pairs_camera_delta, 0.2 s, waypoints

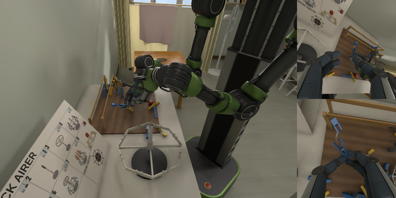R -109 28 882, -47 71 53, -23 -67 71, 0, tips 0 -10 145, 12 9 147, -12 4 145. L -53 -17 691, -56 50 66, -26 -86 43, 28, tips 0 23 145, 12 -22 147, -12 -22 147. Base. Camera 662, 3 -81 -58

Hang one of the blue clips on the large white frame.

R: position x=+12 y=+2 z=-13 rotation rx=-0.7 ry=-18.2 rz=-3.0 thumb thumb_x=+0 thumb_y=+6 thumb_z=-3 index index_x=+0 index_y=-11 index_z=-4 middle middle_x=+0 middle_y=+1 middle_z=+0 | L: position x=-14 y=+1 z=+11 rotation rx=+8.5 ry=+6.2 rz=-15.9 grip=+1 thumb thumb_x=+0 thumb_y=+0 thumb_z=+0 index index_x=+0 index_y=+0 index_z=+0 middle middle_x=+0 middle_y=+0 middle_z=+0 | base forward=+0 left=+0 turn_left=+0.0
